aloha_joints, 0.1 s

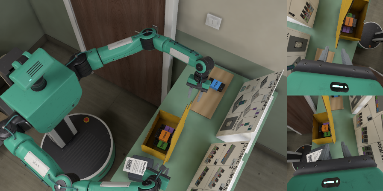R joints 89 4 -66 40 113 -86 -65, 759 65 220, -14 70 -70, 98 20 0, 40. L joints 104 58 -90 66 113 -96 -66, 673 469 231, 8 -37 -93, -98 -21 0, 42. Torso joints 578. Base. Camera 945 -250 1567, -32 37 -87, 79 61 -3
[1.819, 1.009, -1.564, 1.154, 1.966, -1.669, -1.148, 0.38, 1.562, 0.073, -1.152, 0.691, 1.966, -1.494, -1.134, 0.37, 0.578, 0.000, 0.000, 0.000]

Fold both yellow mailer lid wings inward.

[1.813, 1.010, -1.563, 1.157, 1.966, -1.663, -1.148, 0.38, 1.553, 0.078, -1.154, 0.713, 1.960, -1.481, -1.126, 0.37, 0.578, 0.000, 0.000, 0.000]
